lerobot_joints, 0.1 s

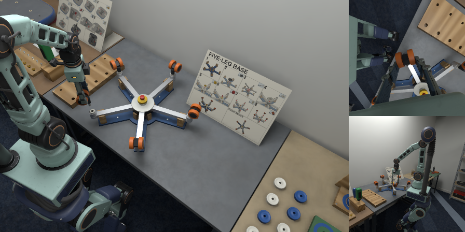R joints -4 -4 12 139 2 45 -107, 302 80 207, 0 1 -100, 85 53 1, 52. Torso joints 333. Base. Camera -228 -565 1091, 55 23 -80, 43 -90 4
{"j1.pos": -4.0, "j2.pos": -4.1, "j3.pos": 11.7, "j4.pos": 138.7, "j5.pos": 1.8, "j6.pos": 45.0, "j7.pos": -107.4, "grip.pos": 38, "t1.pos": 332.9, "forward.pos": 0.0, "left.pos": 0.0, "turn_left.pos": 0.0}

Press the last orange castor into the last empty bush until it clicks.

{"j1.pos": -4.1, "j2.pos": -4.0, "j3.pos": 10.6, "j4.pos": 140.4, "j5.pos": 1.1, "j6.pos": 43.6, "j7.pos": -117.4, "grip.pos": 31, "t1.pos": 332.9, "forward.pos": 0.0, "left.pos": 0.0, "turn_left.pos": 0.0}
